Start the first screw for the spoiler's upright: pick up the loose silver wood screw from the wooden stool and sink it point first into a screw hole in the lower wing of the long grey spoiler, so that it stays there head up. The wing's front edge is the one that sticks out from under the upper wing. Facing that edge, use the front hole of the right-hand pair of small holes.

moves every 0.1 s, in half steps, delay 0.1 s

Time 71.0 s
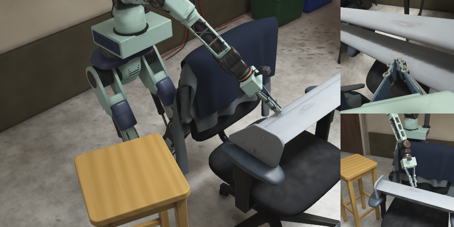C536 R584750586563577490484500401007e483629594

hold
R499502498
R504502498
R506502498
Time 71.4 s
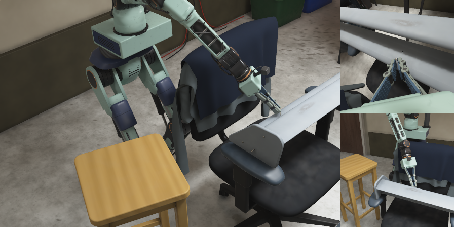C536 R584751587563577490484500401007e483629594

R508500499
R508500499
R504500500
hold
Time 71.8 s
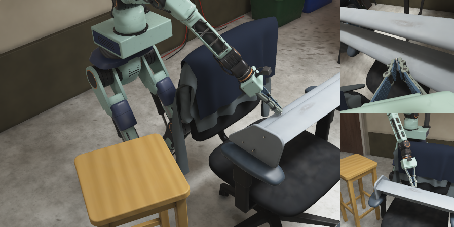C536 R585751586563577490484500401007e484629594

R496502502
hold
R496504502
R496506502
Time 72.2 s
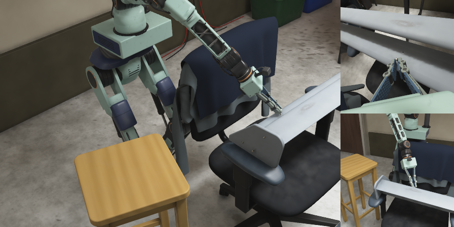C536 R584751586563577490484500401007e483630594

R497506499
R499504498
hold
hold
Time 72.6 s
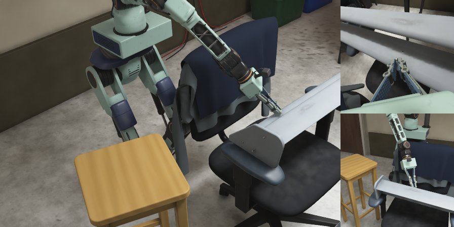C536 R584752586563577490484500401007e483631593

hold
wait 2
R500500500500500500517
hold
hold
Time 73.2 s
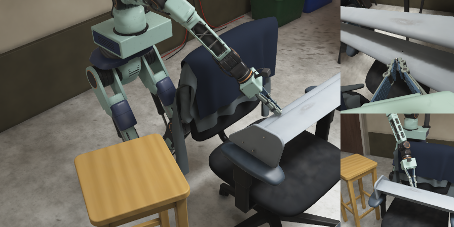C536 R584752586563577490484500401011e483631593

hold
hold
R500500500
R498492501
R494478500
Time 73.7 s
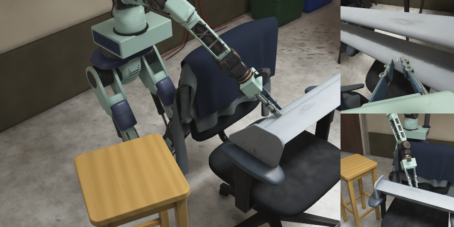C536 R584751586563577490484500401024e483630594

R490460502
R488446503
R490434502500500500540
R494426500500500500540
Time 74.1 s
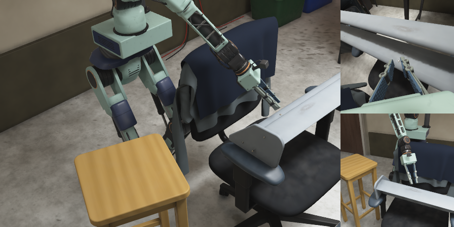C536 R582740587563577490484500401024e480620597

R496426500501500502540
R498436501501500502539
R500448500
R499460498
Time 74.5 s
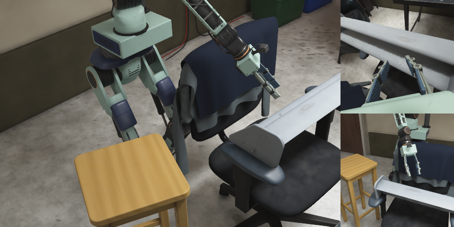C536 R581725587563577490483500401070e479607605

R502474499
R503488501
hold
hold
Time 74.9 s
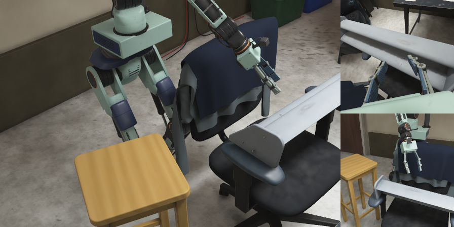C536 R581722587563577490484500401070e478604608

hold
hold
hold
hold
